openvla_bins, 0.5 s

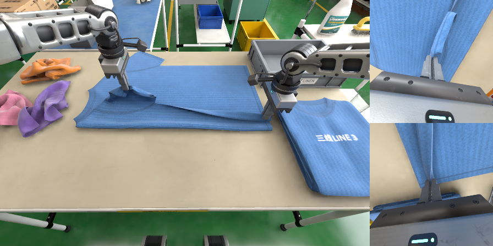R 276 -28 577, 0 60 80, 0 -80 60, 4. L -207 -131 590, 0 59 81, -1 81 -59, 4. Base. Head 0 53. Camera 485, 0 -60 -80

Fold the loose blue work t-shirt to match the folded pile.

128 128 128 128 128 128 0 128 133 70 126 128 128 14 128 128 128 128 128
